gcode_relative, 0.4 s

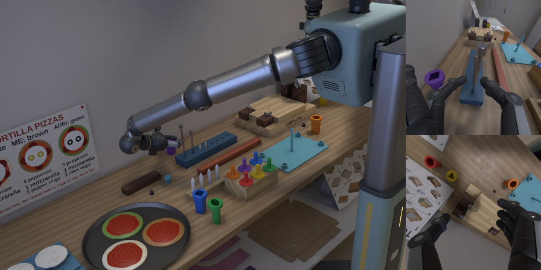R 473 -352 321, 0 0 -100, -64 77 0, 90, tips 0 -54 145, 23 53 146, 0 53 146, -23 53 147. L 579 378 127, 6 -94 -35, -100 -6 -1, 24, tips 0 22 145, 23 -102 129, 0 -20 147, -23 -103 129. Base. Camera -667 1262 949, 68 -56 -47, -66 -74 -8

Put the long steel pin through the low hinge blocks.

T2 G91 G1 X-4.1 Y-10.2 Z-4.0 A0.0 B0.0 C0.0 S23.9
